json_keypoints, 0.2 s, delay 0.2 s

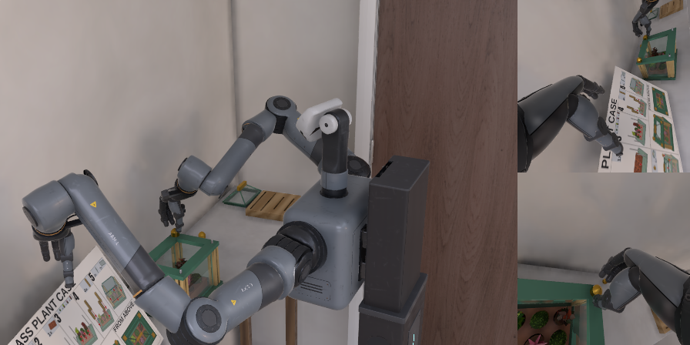R 530 20 187, 0 0 -100, 91 -41 1, 36, tips 17 21 123, 26 73 125, 6 73 125, -13 40 67. L 450 500 333, 1 -1 -100, -76 64 -1, 96, tips 17 13 122, 29 -106 123, 6 -107 125, -18 -107 121. Camera -452 1289 1015, 44 -81 -39, -88 -47 -3
{"right": {"points": [529.5, 20.5, 306.9, 504.3, 31.7, 186.8, 555.7, 8.6, 187.1], "thumb": [16.7, 20.6, 123.3], "index": [25.9, 73.4, 124.8], "middle": [5.6, 73.4, 124.8], "ring": [-13.1, 40.2, 66.7]}, "left": {"points": [448.9, 500.7, 453.3, 405.4, 537.3, 332.8, 494.1, 462.6, 333.9], "thumb": [16.9, 12.7, 122.0], "index": [29.1, -106.0, 123.5], "middle": [5.6, -106.9, 124.6], "ring": [-18.0, -107.0, 121.0]}}

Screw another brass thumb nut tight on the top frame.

{"right": {"points": [560.9, -34.5, 306.1, 537.6, -19.8, 186.0, 585.2, -50.1, 186.3], "thumb": [16.3, 20.0, 123.6], "index": [25.9, 73.8, 124.8], "middle": [5.6, 74.1, 124.9], "ring": [-13.1, 40.2, 66.8]}, "left": {"points": [448.8, 500.6, 453.4, 405.3, 537.3, 332.9, 494.0, 462.5, 334.0]}}
